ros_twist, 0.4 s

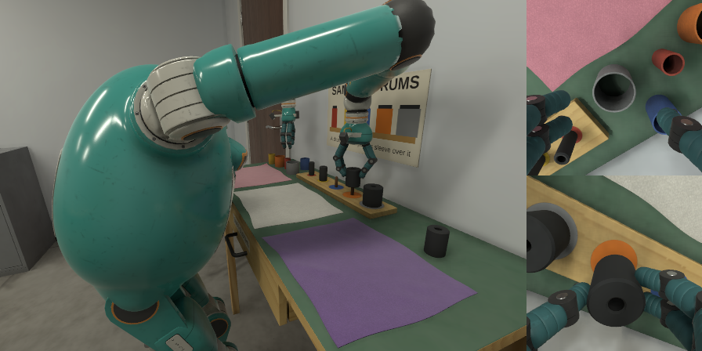R 510 -57 951, 3 4 -100, -49 87 2, 34, tips 0 -26 145, 12 24 146, -12 26 147. L 474 309 992, 1 -1 -100, 64 77 0, 69, tips 0 44 145, 12 -43 146, -12 -42 147. Base. Camera 28 -640 1160, 31 91 -28, 94 -33 -5

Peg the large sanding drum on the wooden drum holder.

right_twist: {linear: {x: 0.000, y: 0.000, z: -0.049}, angular: {x: 0.00, y: 0.00, z: 0.00}}
right_gripper: {position: 0.020}
right_thumb: {thumb_x: 0.000, thumb_y: 0.000, thumb_z: 0.000}
right_index: {index_x: 0.000, index_y: 0.000, index_z: 0.000}
right_middle: {middle_x: 0.000, middle_y: 0.000, middle_z: 0.000}
left_twist: {linear: {x: 0.000, y: 0.000, z: 0.000}, angular: {x: 0.00, y: 0.00, z: 0.00}}
left_gripper: {position: 0.070}
left_thumb: {thumb_x: 0.000, thumb_y: 0.000, thumb_z: 0.000}
left_index: {index_x: 0.000, index_y: 0.000, index_z: 0.000}
left_middle: {middle_x: 0.000, middle_y: 0.000, middle_z: 0.000}
cmd_vel: {linear: {x: 0.000, y: 0.000}, angular: {z: 0.000}}
